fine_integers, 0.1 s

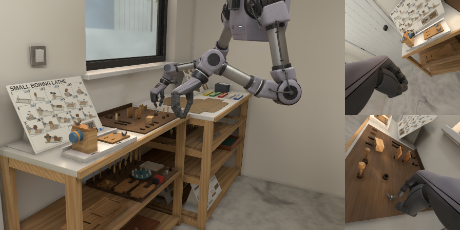R 401 -538 56, -5 -7 -100, 87 49 -8, 7, tips 15 31 124, 22 62 126, 5 44 75, -11 40 66, -27 38 60. L 345 321 213, -3 16 -99, -100 5 4, 0, tips 14 -41 123, 21 -51 125, 5 -50 125, -11 -51 122, -29 -52 109. Base. Camera 477 1411 493, -9 -96 -25, -100 8 4
40129,-53764,5550,-15786,-27068,1327,659,1523,3106,12441,2175,6178,12590,500,4350,7452,-1128,3993,6633,-2708,3779,5974,34503,32137,21271,-20926,22114,2140,0,1423,-4085,12346,2072,-5070,12514,500,-5017,12535,-1108,-5079,12178,-2909,-5195,10944,0,0,0

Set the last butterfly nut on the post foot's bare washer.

40553,-53533,5561,-14398,-27787,941,659,1538,3117,12474,2160,6197,12594,500,4351,7462,-1130,3992,6642,-2714,3777,5921,34507,32153,21279,-20930,22118,2138,30,1514,-4324,12278,2073,-4842,12430,500,-4940,12497,-1135,-5073,12180,-2913,-5191,10945,4,2,0
